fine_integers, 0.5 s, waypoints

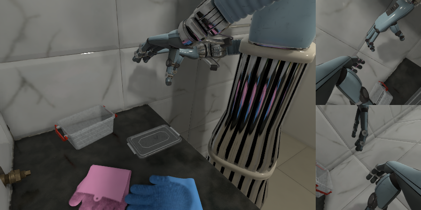R 383 142 242, 54 16 -83, 62 59 52, 108, tips 16 23 126, 25 155 127, 7 155 127, -11 156 122, -28 156 103. L 284 324 292, 13 26 -96, -91 42 -1, 108, tips 16 -23 126, 28 -193 103, 6 -196 114, -15 -186 109, -28 -156 103. Camera -16 793 509, 45 -73 -51, -84 -54 3
38292,14239,24169,11223,23966,5402,10800,1610,2281,12634,2490,15523,12732,653,15512,12729,-1139,15584,12245,-2801,15588,10298,28363,32395,29151,-15542,24258,2213,10800,1609,-2281,12634,2751,-19262,10321,564,-19627,11385,-1488,-18575,10937,-2792,-15573,10311

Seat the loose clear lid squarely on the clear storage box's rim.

38343,14206,12261,11237,23959,5404,10800,1608,2282,12634,2492,15526,12730,655,15507,12731,-1141,15580,12247,-2803,15589,10297,28461,32430,17296,-15550,24257,2202,10800,1608,-2281,12633,2743,-19261,10325,564,-19645,11370,-1482,-18593,10922,-2793,-15572,10311
